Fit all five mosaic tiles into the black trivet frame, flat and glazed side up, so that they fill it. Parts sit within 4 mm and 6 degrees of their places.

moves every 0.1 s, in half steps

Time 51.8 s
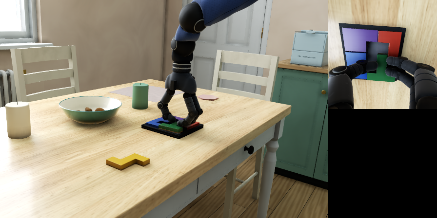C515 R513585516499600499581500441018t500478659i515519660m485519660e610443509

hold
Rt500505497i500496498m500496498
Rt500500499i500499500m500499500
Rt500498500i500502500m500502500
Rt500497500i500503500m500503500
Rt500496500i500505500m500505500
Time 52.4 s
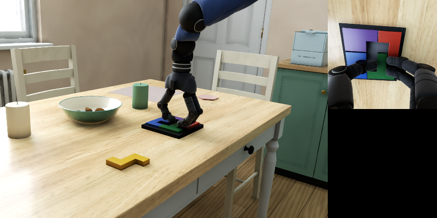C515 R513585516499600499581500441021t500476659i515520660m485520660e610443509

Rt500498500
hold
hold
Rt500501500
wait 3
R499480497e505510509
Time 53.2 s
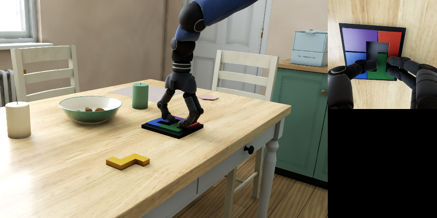C515 R513585516499600499581500441026t500475659i515523660m485523660e610443509

R497460492e513514516
R486442471e508518518
R472440446t500496500i500504500m500504500e487506499
R458456421501500498500t500488502i500513503m500513503
R450476405t500487503i500513504m500513504
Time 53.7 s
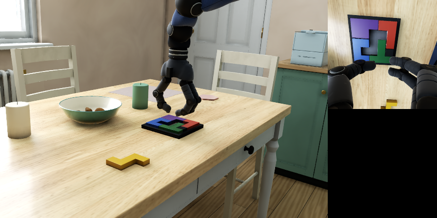C515 R508573506499600499581500441035t500471659i515528661m485528661e610443509

R445492399
R447496401
R447498401e434506459
R447498400498500499500t500501500
R445498399t500501500
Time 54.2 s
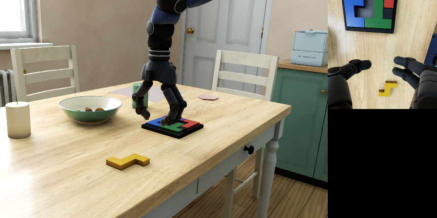C515 R494572481500600499581499441053t500462662i515537664m485537664e594443499

R447498401500500500500t500500501
R447498401t500499500
R447500400t500499500e435510446
R448504402
R450508405
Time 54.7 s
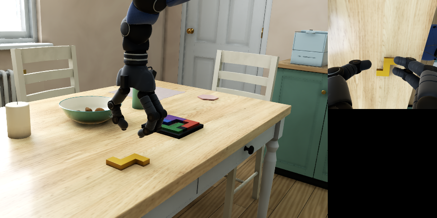C515 R481572458501600499581499441053t500462662i515537664m485537664e578445485

R460522422
R468534444
R484536470
R494528487
R501512498
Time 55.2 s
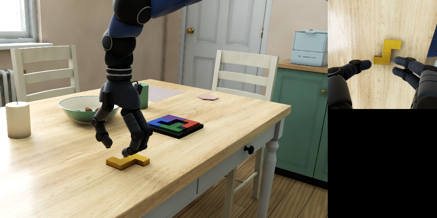C515 R472580443501600499581499441053t500461662i515537664m485537664e568452479

R503502499
hold
hold
hold
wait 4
R498506499
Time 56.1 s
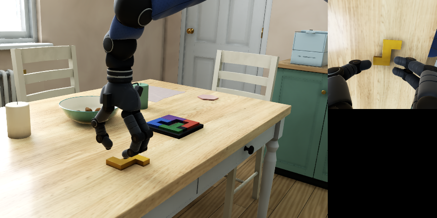C515 R473581443500600499581499441053t500461662i515537664m485537664e568452480

R497514503
R497526503
R500530500
R501526498
R501514498e491508496
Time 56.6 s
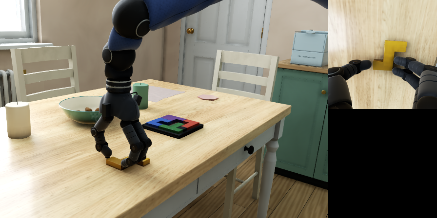C515 R472587444501600499581499441053t500461662i515537664m485537664e567456481

R501506498
hold
hold
hold
Rt500503497i500499500
Rt500505496
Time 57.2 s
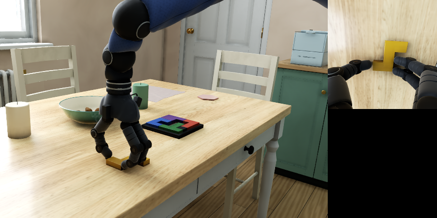C515 R472588444500600499581499441051t500463661i515537664m485537664e566456480

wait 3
Rt500501500
Rt500497503m500499500
Rt500500502i500496499m500496499
Rt500506499i500492498m500492498
Rt500511497i500490497m500490497
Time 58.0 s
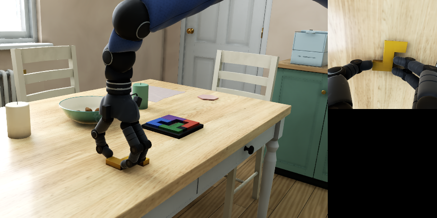C515 R472588444500600499581499441046t500466660i515535663m485535663e566456480

Rt500507498i500494498m500494498
Rt500503499i500496499m500497499
Rt500501499i500499500m500499500
Rt500501499i500501500m500501500
Rt500500499
R501500498
Rt500503497i500497497m500498497
R501498498t500503498m500497497
hold
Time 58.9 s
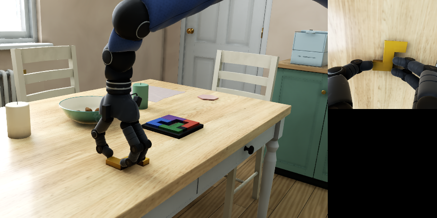C515 R472588444501600499581499441045t500466659i515533661m485533661e566456480

R501496496t500505499i500496499m500496499
Rt500506498
R501496498
Rt500507498i500495499m500495499
hold
hold
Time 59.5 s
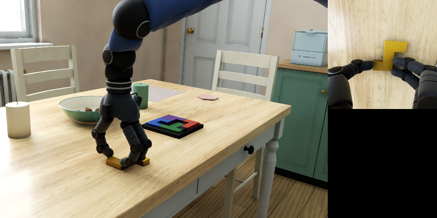C515 R472588444500600499581499441044t500467659i515533661m485533661e566456480

R501480498t500508497i500493498m500493498
R501460503
R511438522t500509496i500492498m500492498
R520430547
R531442575t500510495i500491497m500491497
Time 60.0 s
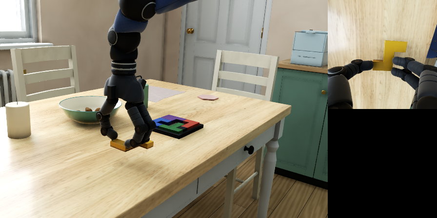C515 R475575451500600499581500441044t500467659i515533661m485533661e572449482

R537466590
R540488600e550490543
R539496602t500512494i500490496m500490496e548494543
R540496600e548496543
R541496598e546500542
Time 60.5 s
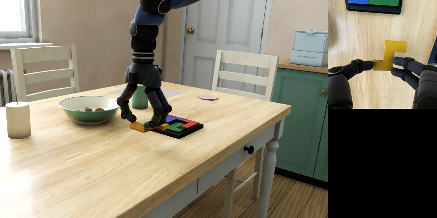C515 R484573474500600499581499441044t500467659i515533661m485533661e586445494

R543496599e545500537
R540496600t500514494i500489496m500488496e544504537
R540496600e542504534
R540498600t500515493i500488495e541506533
R541500598
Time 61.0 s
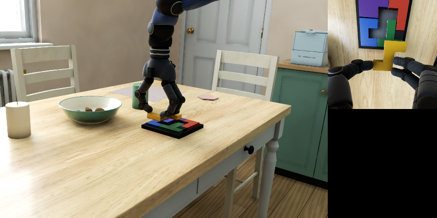C515 R496573504500600499581499441044t500467659i515533661m485533661e599445503

R540502595e538530545
R532510582e532538545
R526520564e520532531
R515524534e503522514
R504522510e496520509
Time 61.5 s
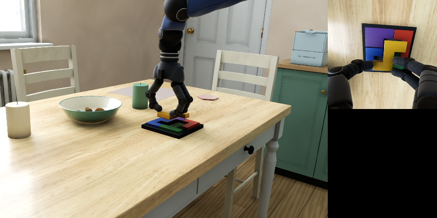C515 R503578520500600499581499441044t500467659i515533661m485533661e606451512

R501512498e494514504
Re496506500
hold
hold
R499496497
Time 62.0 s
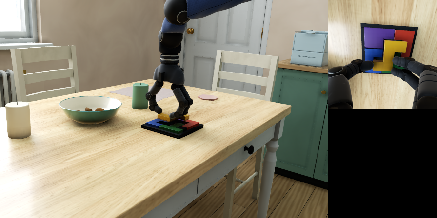C515 R503579520500600499581499441044t500467659i515533661m485533661e606452512

hold
hold
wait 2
R501502498
R501508498498500499500
R501510498
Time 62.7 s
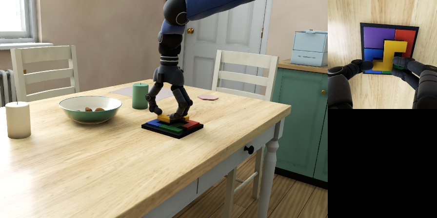C515 R503581520501600498581498441044t500467659i515533661m485533661e606453513

R500510500
R501508498
R501508496
R500510496
R499512497
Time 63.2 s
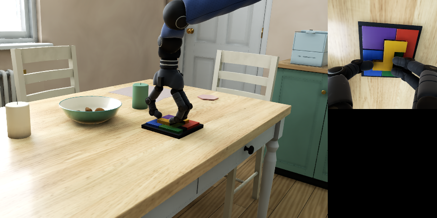C515 R503583520501600498581498441044t500467659i515533661m485533661e605455514

R499508497
Rt500516492i500488496
hold
hold
Rt500508496i500494498m500493498
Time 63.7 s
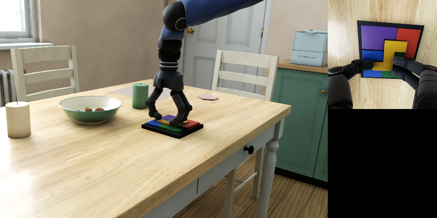C515 R503585520501600498581498441044t500467659i515533661m485533661e605456514

R501498498t500499500i500499500m500499500
Rt500498500i500501502m500501502
Rt500497500i500503504m500502504
Rt500495502i500503503m500503503
Ri500502501m500501500
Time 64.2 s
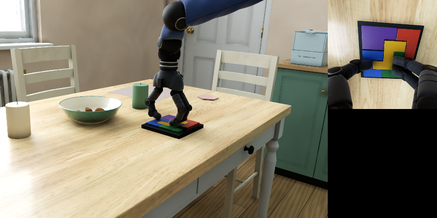C515 R503585521501600498581498441048t500464660i515534664m485534664e605456514

hold
Rm500501499
Ri500503501m500500499
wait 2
R501482498
R501462496t500497504i500509508m500504506
R502432494t500492512i500511514m500509514
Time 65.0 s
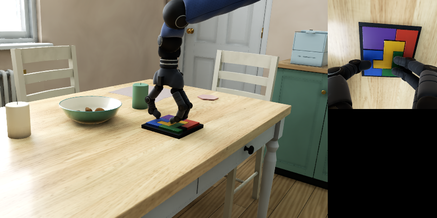C515 R503582521501600498581498441054t500461662i515538666m485536664e606454513

R504410491t500493513i500507511m500509513e511452478
R510398485i500502505
R517402474
R521418469501500498500
R521436469
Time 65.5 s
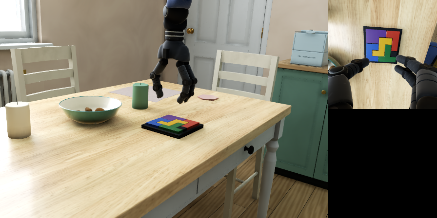C515 R507559516500600499581499441069t500454675i515546677m485545677e613440508

R517458474
R514474482t500499500
R508486490
hold
hold
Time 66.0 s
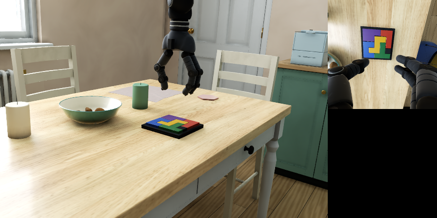C515 R510552513501600499581499441070t500453675i515546677m485545677e616436507

R499498497
hold
hold
hold
hold
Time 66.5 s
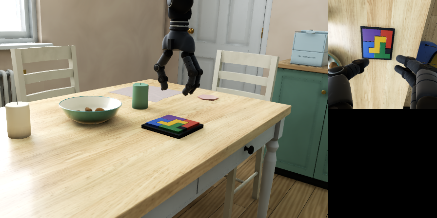C515 R510553513501600499581498441070t500453675i515546677m485545677e616436507

hold
hold
hold
hold
hold
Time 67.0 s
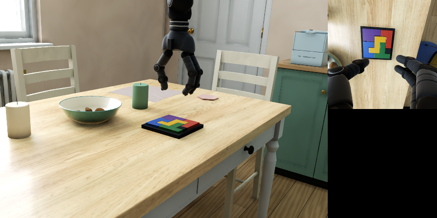C515 R510553513501600499581498441070t500453675i515546677m485545677e616436507

done
